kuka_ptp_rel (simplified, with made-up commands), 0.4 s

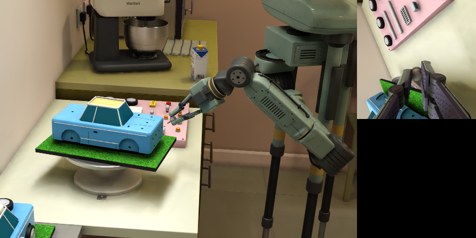R joints -100 73 54 129 -110 -83 -69, 594 139 1005, 55 -48 -68, -40 57 -72, 14. Torso joints 611. Base. Camera 1088 1668 1662, -29 -88 -38, -96 29 5

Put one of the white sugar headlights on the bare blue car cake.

PTP_REL {A1 -4.21, A2 -11.09, A3 -1.89, A4 -9.13, A5 -2.09, A6 2.55, A7 11.83}
GRIP(0.0)
SET_torso({t1 1.0})
